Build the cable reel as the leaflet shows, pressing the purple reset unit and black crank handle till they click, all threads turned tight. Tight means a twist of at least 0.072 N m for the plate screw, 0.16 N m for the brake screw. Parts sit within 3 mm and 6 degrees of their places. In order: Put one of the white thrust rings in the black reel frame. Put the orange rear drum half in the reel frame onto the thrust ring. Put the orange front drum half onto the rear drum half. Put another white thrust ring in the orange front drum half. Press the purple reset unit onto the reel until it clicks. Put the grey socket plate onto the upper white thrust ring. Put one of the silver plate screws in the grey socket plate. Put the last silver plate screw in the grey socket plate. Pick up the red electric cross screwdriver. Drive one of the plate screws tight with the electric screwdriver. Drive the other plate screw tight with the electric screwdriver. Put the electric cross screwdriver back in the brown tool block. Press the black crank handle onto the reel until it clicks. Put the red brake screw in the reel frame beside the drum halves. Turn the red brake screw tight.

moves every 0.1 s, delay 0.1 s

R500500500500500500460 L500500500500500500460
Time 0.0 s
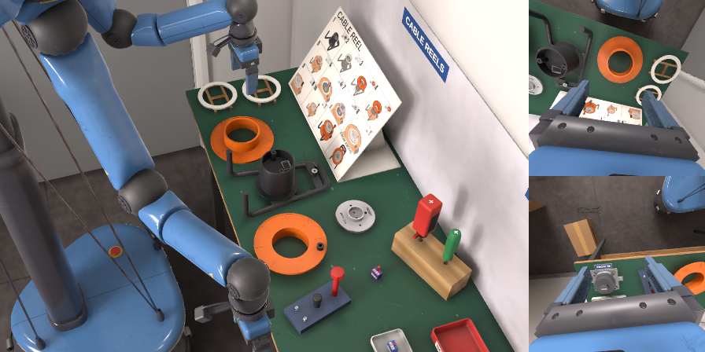C550 R495816410500600500460500592094e441769467 L487809595500600500460500592094e410771599

R498500507500501500460 L495499503499496500460
R495499518501503500460 L488499509498491499460
R492499530501505499500 L478500516497484498500
R490499541501506499460 L470500522495477497460
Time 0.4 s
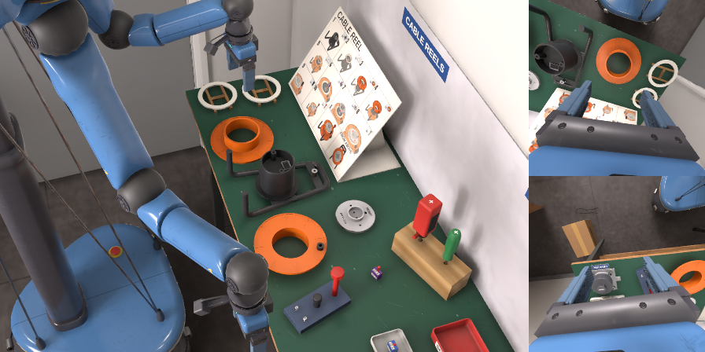C550 R494816417501600501464500593074e437772472 L482809598502600498448503585072e404774601

R488499548501507500460 L465500526494474496460
R487499550502508500470 L464500528494472496473
R488500550502508498500 L464500527495471497500
R489501549501507497500 L464500527495472498500
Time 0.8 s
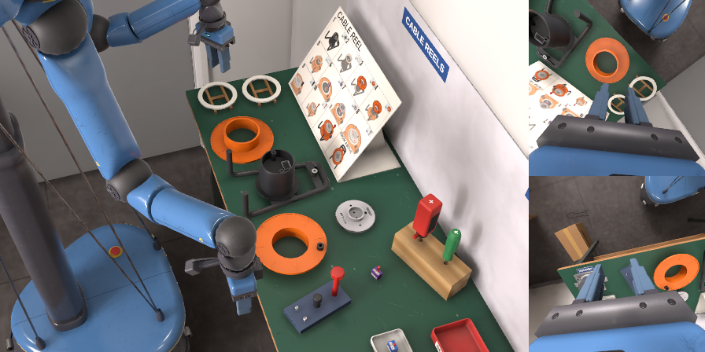C550 R488815439502600502475499597033e428779486 L466809610510599491418514556030e387780605

R489501549501507497500 L465500526496473497500
R489500549501508497500 L468500524497475496500
R489500549501508498500 L474500520498480497500
R488500550502508498500 L482500515498485498500
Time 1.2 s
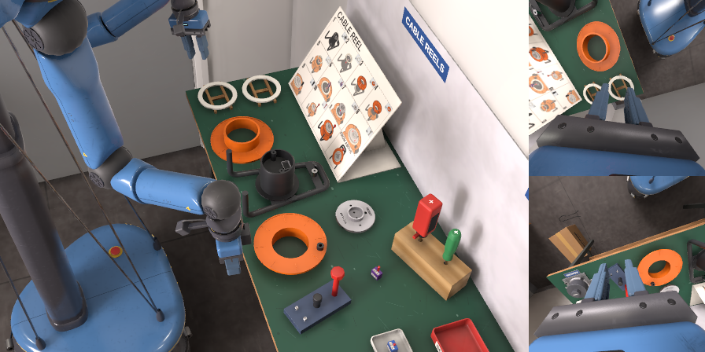C550 R484815460507600502487499599030e415783498 L453809621519598491405521522030e371783604

R488500550503508499500 L490500509499492499500
R489500549504507501500 L496500503500497500500
R489501549503507501500 L500500500
R489501550503508501500
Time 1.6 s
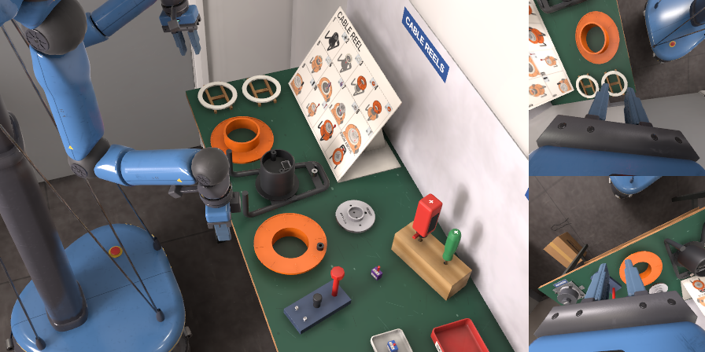C550 R478815482508600504498496600030e402783505 L450809623521597491403522514030e368783604

R488500550503508501500
R488500549502507500500
R489500548502507499500
R490500546502507498500
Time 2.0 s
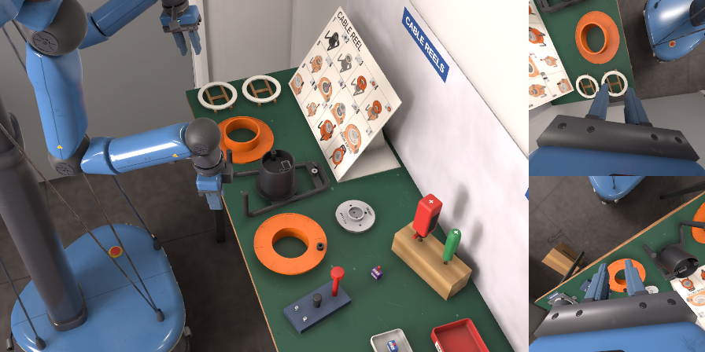C550 R473815504508599506510493599030e392782504 L450809623520598492403521514030e369783604

R492500538502506499500
R495501527502504499500
R498501515501502500500
R500500506
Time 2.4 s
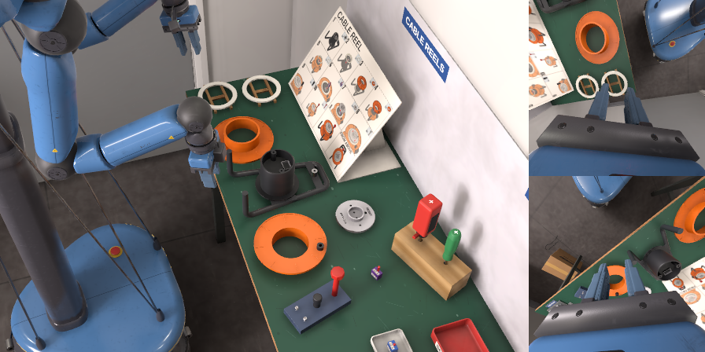C550 R470816516510599507516492598030e389781500 L450809623520598492403521514030e369783604

hold
hold
hold
B502500499
B508500497
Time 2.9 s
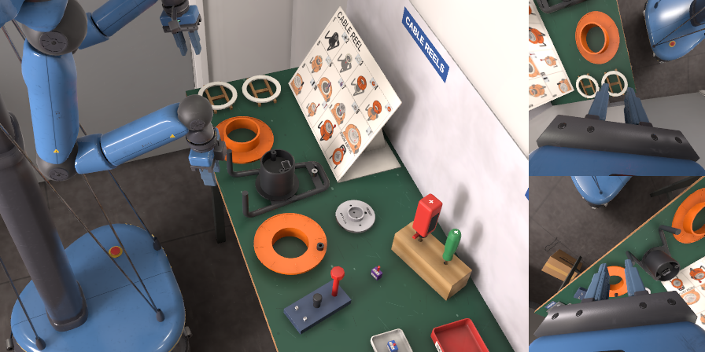C550 R470816517510599507516492598030e389782501 L450809623520598492403521514030e369783604

B517499493
B524498490
B530498488
B534498487
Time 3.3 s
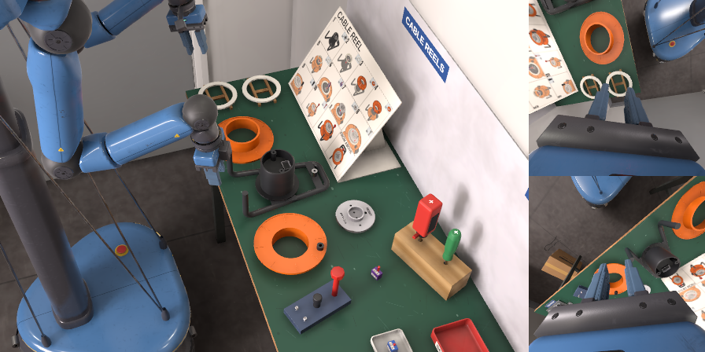C550 R476815517510599507519491598030e397782503 L458809623521597491404522516030e379783607

B535498486
B534498486
B531498487
B526498489
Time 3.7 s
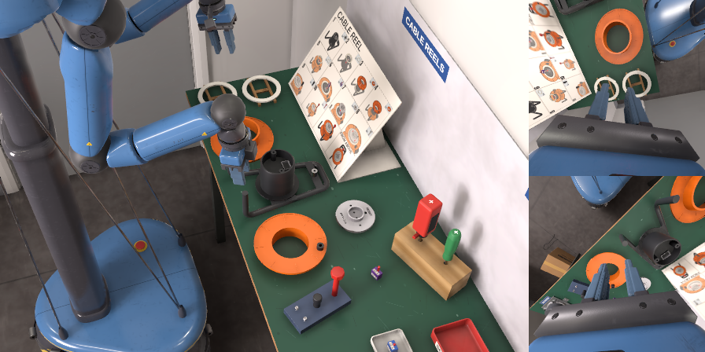C550 R491816518510599506523492597030e410782507 L478809625520598490404521520030e396783612

B520499492
B513499495
hold
hold
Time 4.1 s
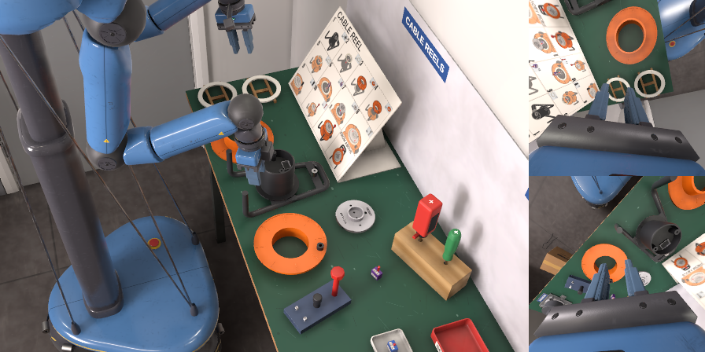C550 R498816517510599506525492596030e415782508 L487809625519598490405521522030e403783613

hold
hold
hold
hold
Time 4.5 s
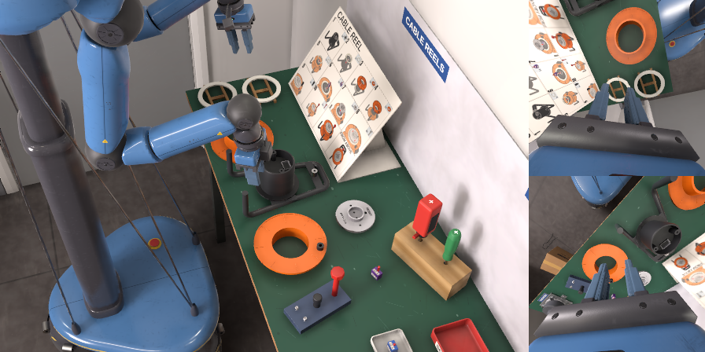C550 R496815517510599506525491596030e415782508 L485809625520597490405522522030e403783613

hold
hold
hold
hold
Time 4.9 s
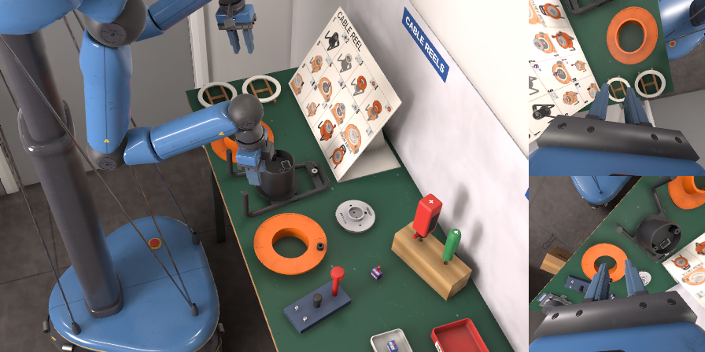C550 R497816517510599506525492596030e415782508 L486809625519598490405521522030e403783613

R497504511500502501500 L496504503499498500500
R495509524500504502500 L493509506499495501500
R494514536500505504500 L489514509498492502500
R492518544501506505500 L486518511498490503500
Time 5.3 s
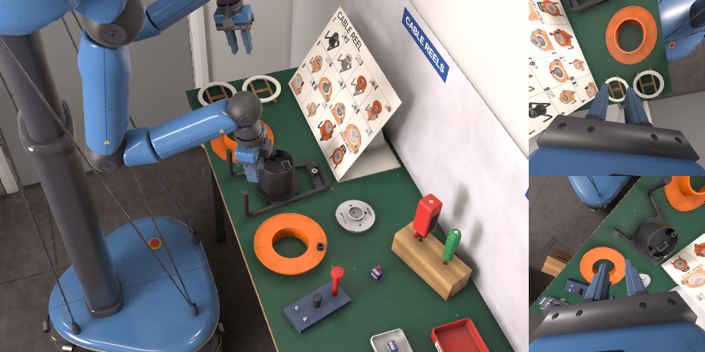C550 R495818524508600506529492595030e416782506 L484812627519598490404521517030e400783612

R491519548502507505500 L484522514497488503500
R490519549502508505500 L482524515497487503500
R491519550501508505500 L481524515497487503500
R491520550502507505500 L481524515497487503500
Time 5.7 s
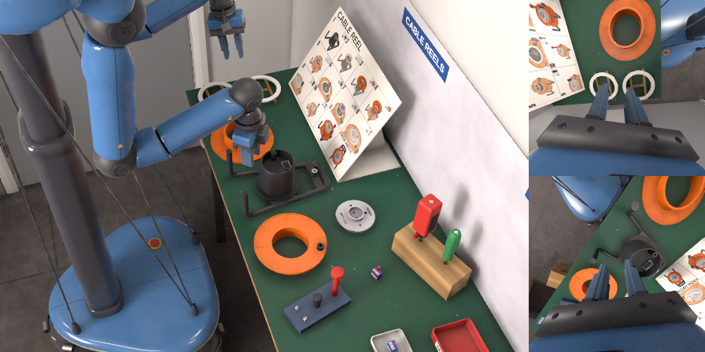C550 R491827545501600506540494592030e423783504 L477821633517598488401517498030e394783610

R491520551502507505500 L482524516496486503500
R491519551502508506500 L482524516496486502500
R491519551503508506500 L482524515497487502500
R491519551503508505500 L482524515497487502500
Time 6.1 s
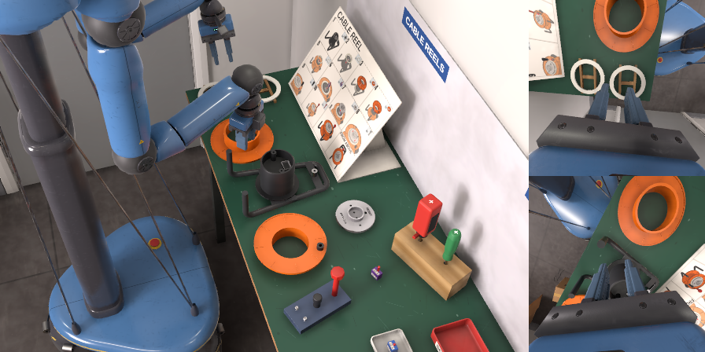C550 R487836567494600508550496586030e433783510 L468832639516598485404512477030e390783607

R491519551503508505500 L482524515496487502500
R491519551503508505500 L482524515496487502500
R492519550503507505500 L482524515496486502500
R492519551503507505500 L482524515496486502500
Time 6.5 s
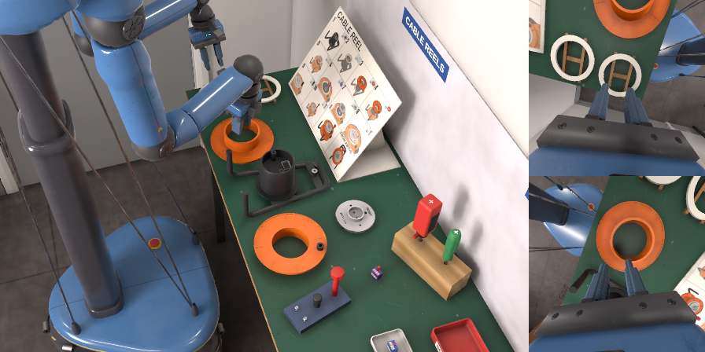C550 R483844589488599512560497580030e442782521 L461843646516597483410507457030e390783605

R492519551503508504500 L483523515496487501500
R492519551503508504500 L484522515496488501500
R492518549503507505500 L485520512497489501500
R493516545503507504500 L488516510498491500500
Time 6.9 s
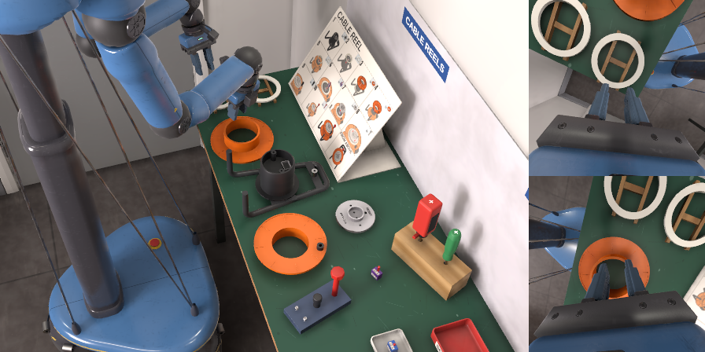C550 R479853611483597517569499573030e449777537 L453853653518596479420502440030e392783604

R495511534503506503500 L491511507498494500500
R497507521502504502500 L495507505499496500500
R500504511 L497503502
R500501506 L498501501500499501500
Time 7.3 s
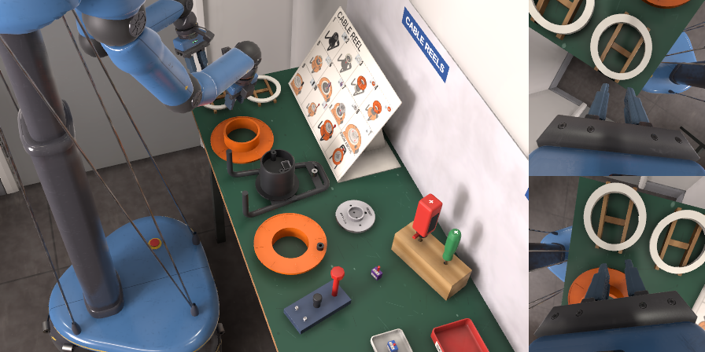C550 R477858624480596521574501568030e453773547 L450858656520596479425501433030e393783605

R500500502501500500500
hold
hold
hold
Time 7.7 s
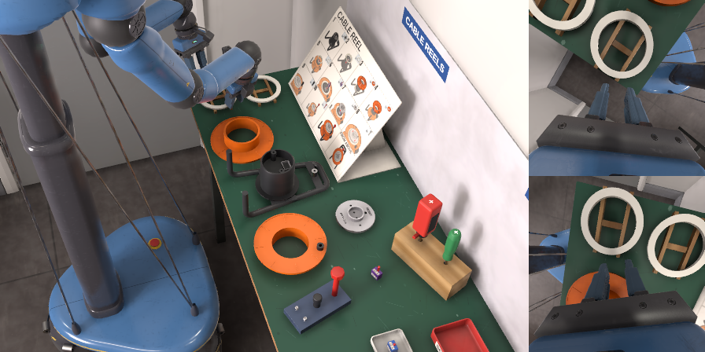C550 R477858625480596521574500568030e453772547 L450858656519596479426500433030e393783605

hold
R500509501 L502509499
R500518503 L503518498500499499500
R500520503 L503520498
R499517503500501500500 L503518499
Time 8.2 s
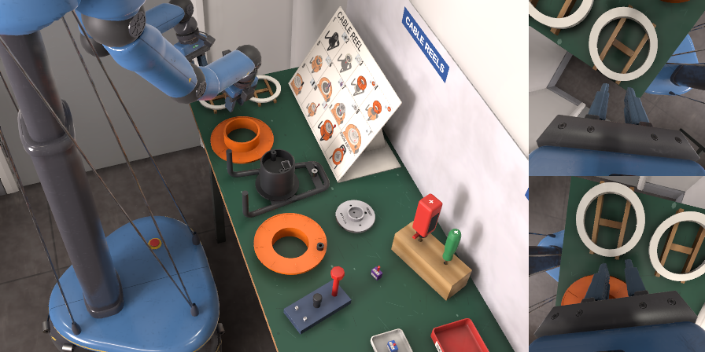C550 R477864626480596521574500568030e455769552 L451864655520596479426501432030e394783606

R498513503 L503513498
R497508503 L503508497
R496503503 L503504496
R496501504 L503501495
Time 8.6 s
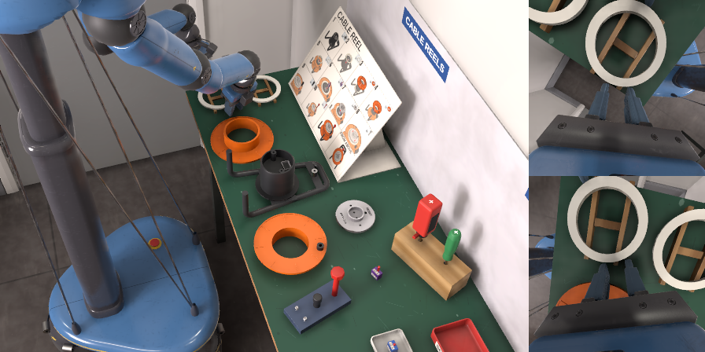C550 R476868628481596522574500567030e457766557 L452869654520596479426501432030e395783607

L502499496
hold
hold
hold
R499490499 L503490495499500499500
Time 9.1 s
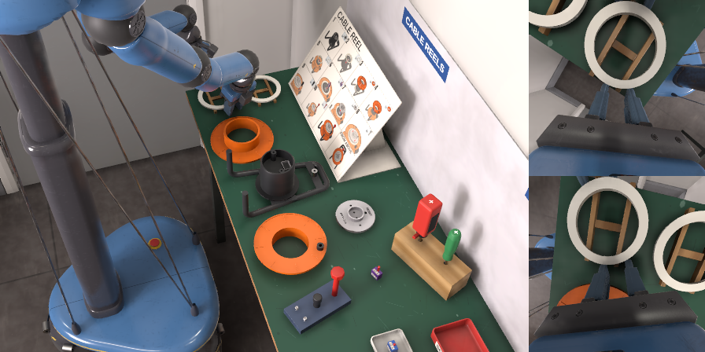C550 R476868628481596521574500567030e457765558 L452868654520596479426501433030e395783607

R501480494501501501500 L506480491499501499500
R505475484501503501500 L512475482499503500500
R508473474501505501500 L516474473499504500500
R511471468501506501500 L520472468499505499500
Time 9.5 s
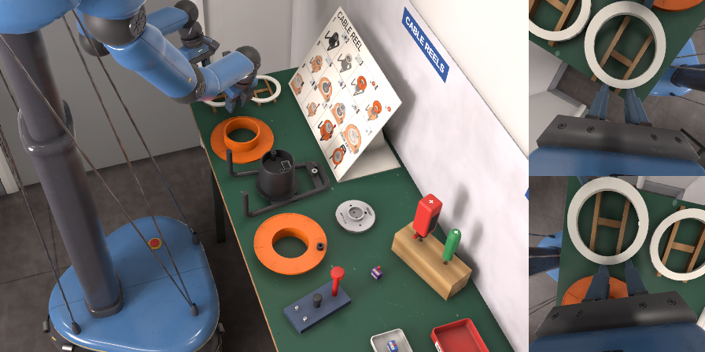C550 R478860623482596521576500565030e452775543 L455860649518596479424500435030e391783605

R512470466501506501500 L522470466499506499500
R513470465501506500500 L522469465498506499500
R513470465500506500500 L523469465498506499500
R513469465500507501500 L523470465498506499500
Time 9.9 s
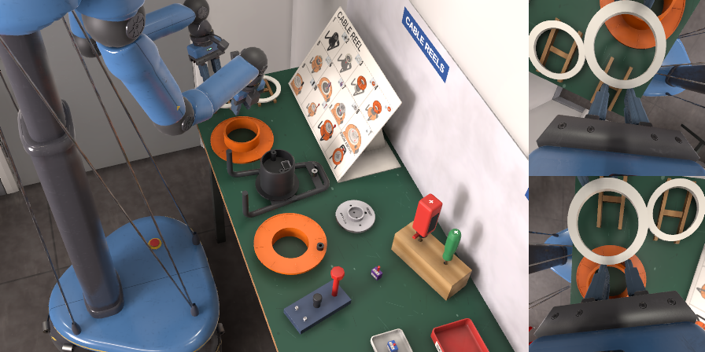C550 R484847607484596524582499558030e446780528 L464848635517596477418500442030e388782605

R513469465501507501500 L523469465499506499500
R513470465501506501500 L523469464499506499500
R513471464500506501500 L524471463498506499500
R515479461500507501500 L525479461498506499500
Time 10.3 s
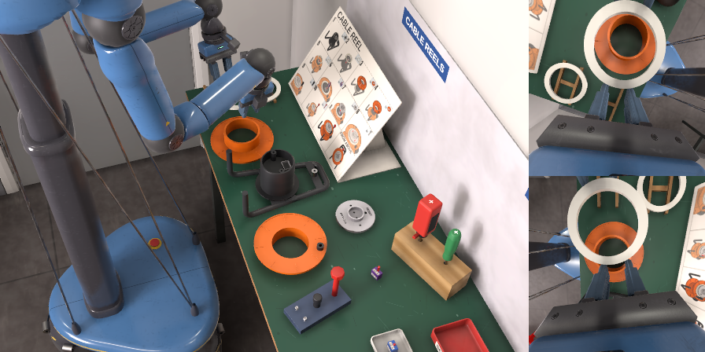C550 R491834591486596525587500550030e442782519 L473835621514596476413501451030e390783609

R516490458501507501500 L527489458498506499500
R517499457501506501500 L527498456498506499500
R518504457500506500500 L527503455499506499500
R518507457500506500500 L528506455499506499500
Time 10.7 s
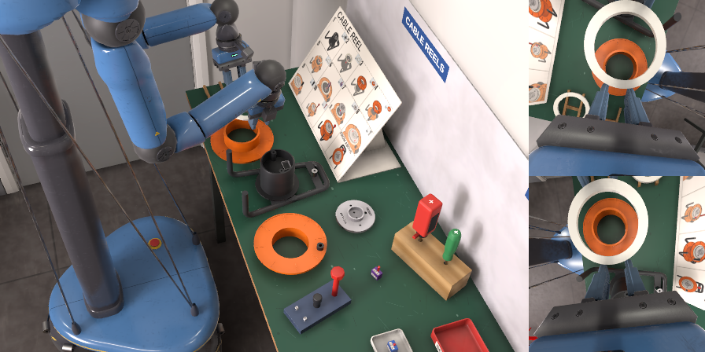C550 R499831572488596527591500541030e438783513 L484831604512596474409500459030e399783612

R517508457500507500500 L527507455498506500500
R517509456500507500500 L527507454498506499500
R517508457501506500500 L527507454498506499500
R516507459501506500500 L526506457498505499500
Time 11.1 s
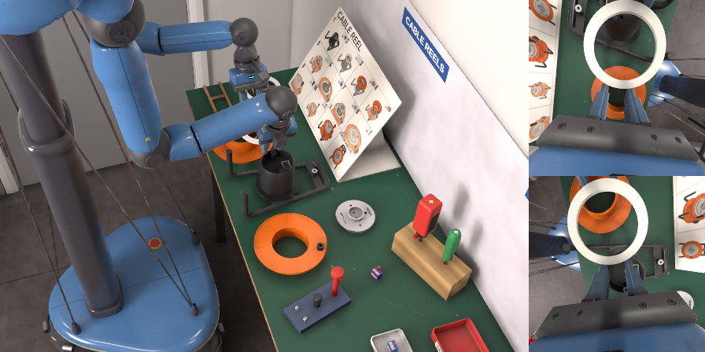C550 R507835552491596527595500532030e437783511 L495835585509596473405500468030e412782610

R515507463500506500500 L525505460498505499500
R511507473500504501500 L519505469499504499500
R506506484500503501500 L511505479499502499500
R502505493 L506503488
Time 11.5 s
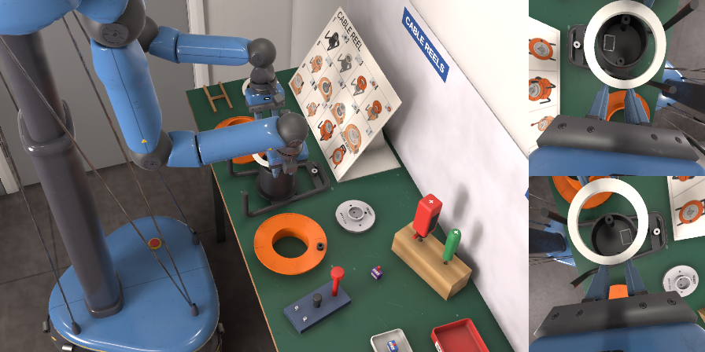C550 R513838538492596528597500526030e439783510 L504838572507596473403500475030e422780606

R500503498 L503501493
hold
L502499496
hold
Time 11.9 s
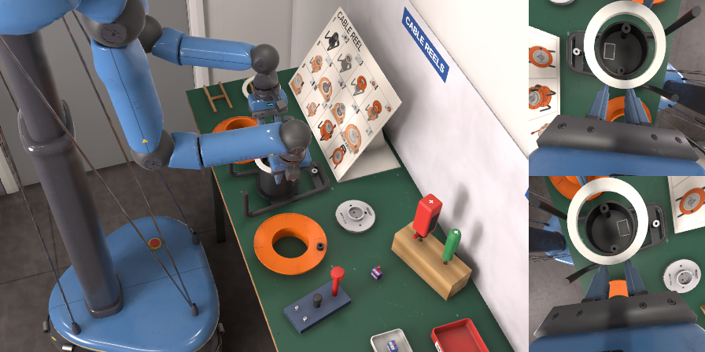C550 R514839536493596527597500525030e439783510 L505839570508596473403500475030e423780605

L502499497
hold
hold
R499505502 L501504496
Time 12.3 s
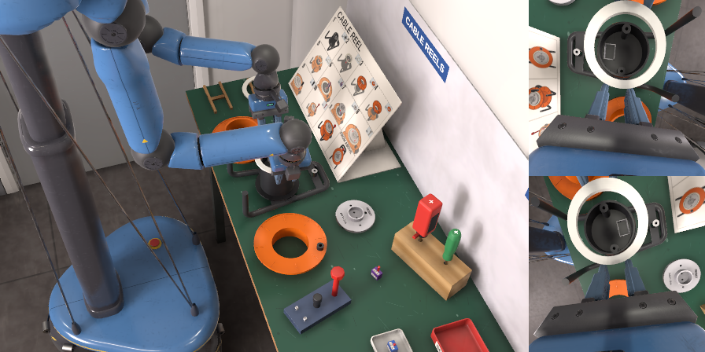C550 R514839536493596527597500525030e439783510 L505839570508596473403500475030e423780605

R499510501 L502509496499500500500
R499513501 L502512496
R499514502 L502514497
R499519502 L501518497
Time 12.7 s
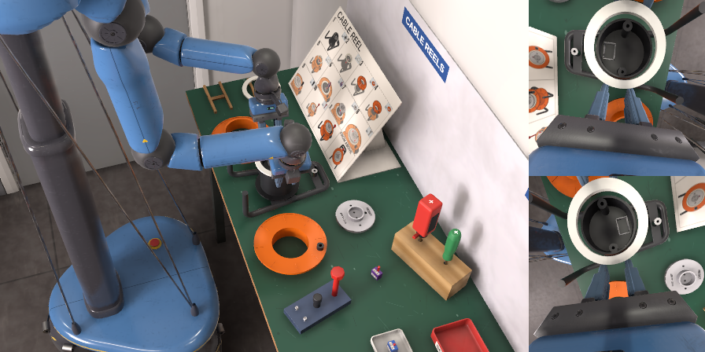C550 R514844536493596527597500525030e439783510 L505844569507596473403500475030e424779605

R499524502 L501523497
R498528502 L501527497
R498530503 L502529497
R499529503 L502528497
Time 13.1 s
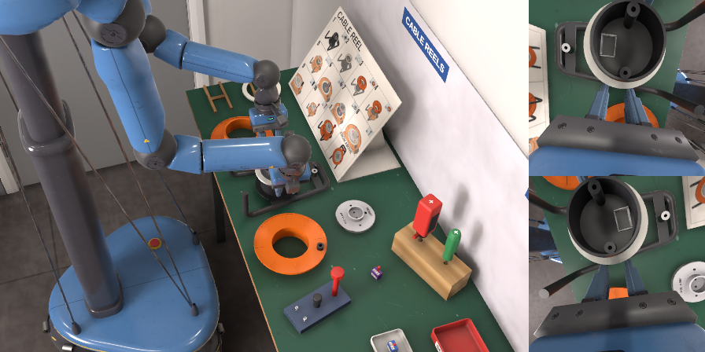C550 R514855536492596527597501525030e441783510 L505855569507596473403500475030e427778604

R499525502 L502524497
R498519502 L502517497
R498512503 L501511498
R498505503
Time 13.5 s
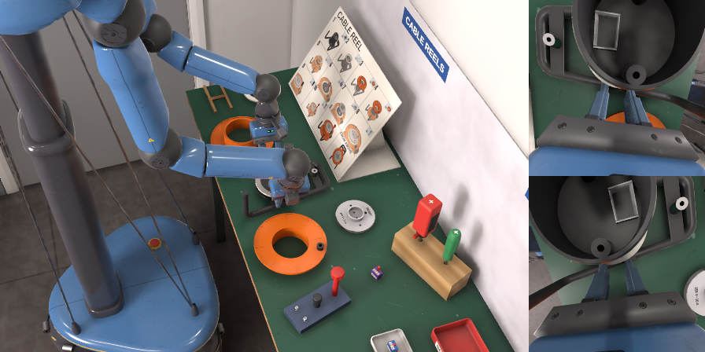C550 R514864535492596527597501525030e443783511 L505865569507596473403500475030e430777604

hold
L502499497
R499500502
L502499497
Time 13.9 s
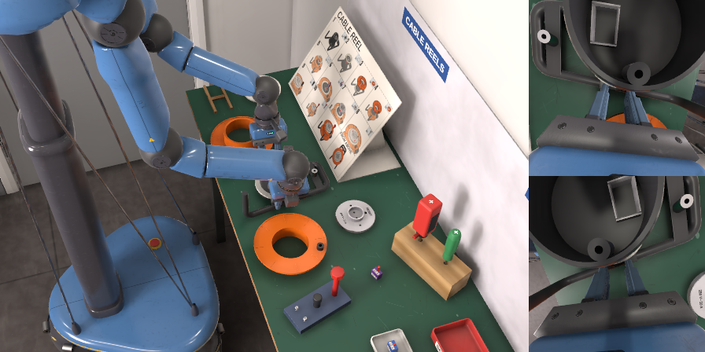C550 R514865536493596527597500525030e444783511 L505866569507596473403500475030e430777604

R499500501501501500510 L502499498499500499510
R500500497 L501499502
R501497493501500500500 L499497507
R501488494 L498489507499499500500
R501478498501499500500 L498478502499498500500
